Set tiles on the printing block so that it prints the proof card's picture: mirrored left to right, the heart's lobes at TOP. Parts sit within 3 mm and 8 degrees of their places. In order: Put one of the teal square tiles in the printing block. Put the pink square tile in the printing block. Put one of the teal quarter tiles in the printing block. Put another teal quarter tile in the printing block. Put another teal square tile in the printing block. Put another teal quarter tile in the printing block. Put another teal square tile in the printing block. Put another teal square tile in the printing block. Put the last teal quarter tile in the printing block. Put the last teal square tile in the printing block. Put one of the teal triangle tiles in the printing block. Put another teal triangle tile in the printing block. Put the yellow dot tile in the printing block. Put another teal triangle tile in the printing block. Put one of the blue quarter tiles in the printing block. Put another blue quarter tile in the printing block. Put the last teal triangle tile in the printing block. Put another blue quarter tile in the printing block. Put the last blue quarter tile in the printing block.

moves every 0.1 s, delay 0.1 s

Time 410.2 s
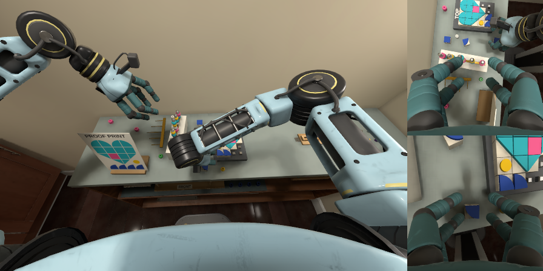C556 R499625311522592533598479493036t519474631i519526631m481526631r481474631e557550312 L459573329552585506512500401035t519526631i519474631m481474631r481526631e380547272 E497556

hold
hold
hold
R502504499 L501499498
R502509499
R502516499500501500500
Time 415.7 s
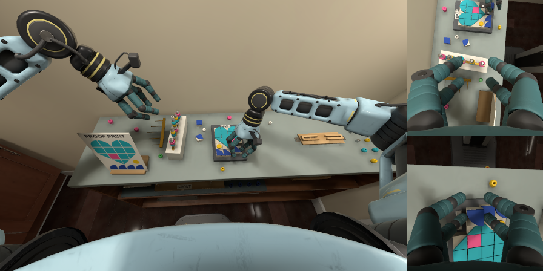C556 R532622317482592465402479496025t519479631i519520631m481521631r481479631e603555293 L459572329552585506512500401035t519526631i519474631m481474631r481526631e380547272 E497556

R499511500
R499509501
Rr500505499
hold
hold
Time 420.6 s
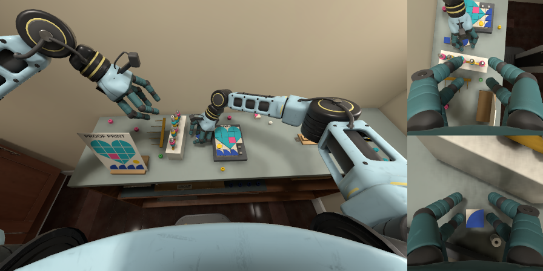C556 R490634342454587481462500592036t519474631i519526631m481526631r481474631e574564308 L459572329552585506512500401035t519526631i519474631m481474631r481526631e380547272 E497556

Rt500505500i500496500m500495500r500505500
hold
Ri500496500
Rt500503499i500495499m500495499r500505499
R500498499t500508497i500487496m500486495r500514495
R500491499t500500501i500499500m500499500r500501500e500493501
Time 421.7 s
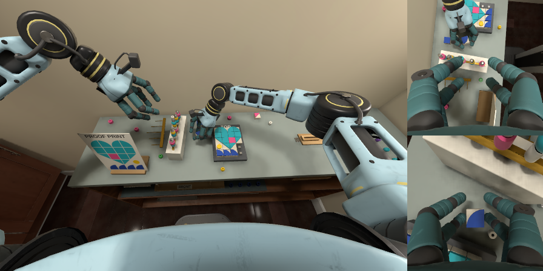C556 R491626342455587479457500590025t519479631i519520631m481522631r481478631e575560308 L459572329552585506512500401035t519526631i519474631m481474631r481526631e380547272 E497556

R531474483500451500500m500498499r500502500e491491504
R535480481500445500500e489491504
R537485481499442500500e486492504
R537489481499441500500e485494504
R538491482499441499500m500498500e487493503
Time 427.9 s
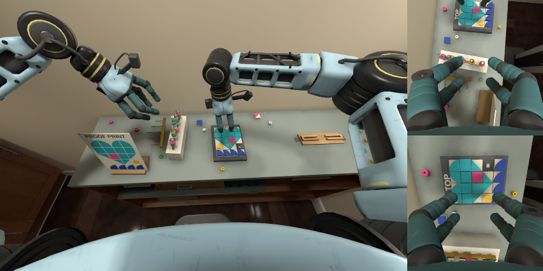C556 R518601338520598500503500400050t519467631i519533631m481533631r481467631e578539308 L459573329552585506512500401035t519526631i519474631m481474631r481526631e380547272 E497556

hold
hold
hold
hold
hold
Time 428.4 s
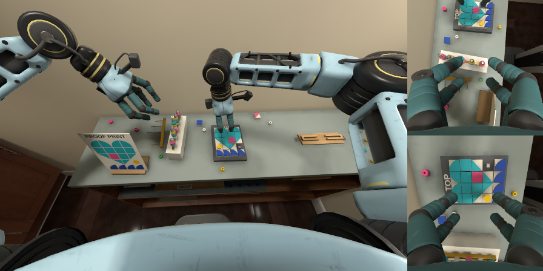C556 R518601338520598500503500400050t519467631i519533631m481533631r481467631e578539308 L459573329552585506512500401035t519526631i519474631m481474631r481526631e380547272 E497556

done
